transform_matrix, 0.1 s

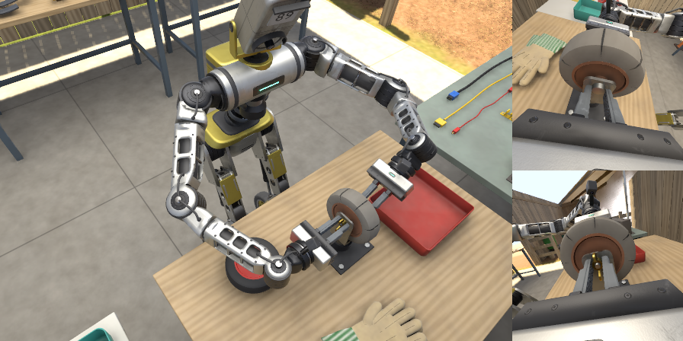R 547 -100 150, -3 100 0, 100 3 -2, 18. L 545 -9 149, 3 -82 -57, -100 -3 0, 23. Base. Camera 777 -563 918, -50 40 -77, 59 81 3
right matrix: 0.017 0.999 -0.027 0.547 0.000 0.027 1.000 -0.100 1.000 -0.017 0.000 0.150; gripper: 0.018
left matrix: 0.014 -1.000 0.025 0.545 -0.570 -0.029 -0.821 -0.009 0.822 -0.003 -0.570 0.149; gripper: 0.023
base: 0.000 0.000 0.000

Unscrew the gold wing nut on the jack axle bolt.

right matrix: -0.022 0.999 -0.027 0.547 -0.001 0.027 1.000 -0.100 1.000 0.022 0.000 0.150; gripper: 0.000
left matrix: 0.014 -1.000 0.025 0.545 -0.570 -0.028 -0.821 -0.009 0.822 -0.003 -0.570 0.149; gripper: 0.000
